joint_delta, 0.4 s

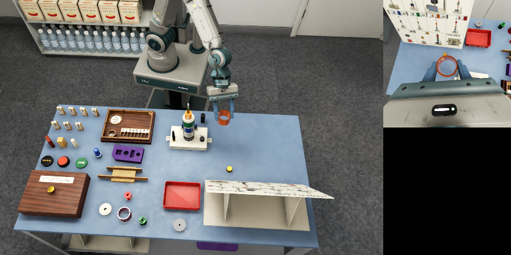R joints -78 12 -30 117 -30 21 52, 440 369 264, 56 24 -79, 39 -92 -1, 48. Torso joints 469. Base. Camera 1119 402 1234, -52 -12 -84, -23 97 0

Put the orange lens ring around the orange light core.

R480356462565397596572490 B500500500
